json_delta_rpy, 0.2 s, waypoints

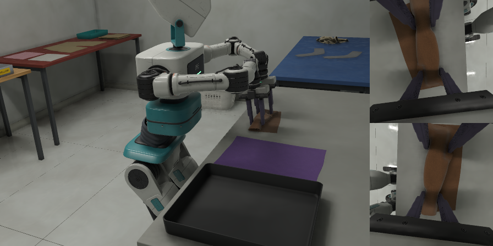R 379 139 19, 14 -1 -99, 99 -8 14, 40. L 389 281 19, 14 -1 -99, -99 7 -14, 53. Base. Camera 638 -1414 661, -34 86 -38, 94 35 -4

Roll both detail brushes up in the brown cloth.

{"right": {"position": {"x": 4.6, "y": -0.7, "z": -1.1}, "rotation": {"roll": 0.1, "pitch": 0.9, "yaw": 0.0}, "grip": 0.23}, "left": {"position": {"x": 6.2, "y": -0.8, "z": -0.9}, "rotation": {"roll": 0.3, "pitch": 0.7, "yaw": 0.0}, "grip": 0.32}, "base": {"forward": -0.1, "left": -0.1, "turn_left": 0.0}}
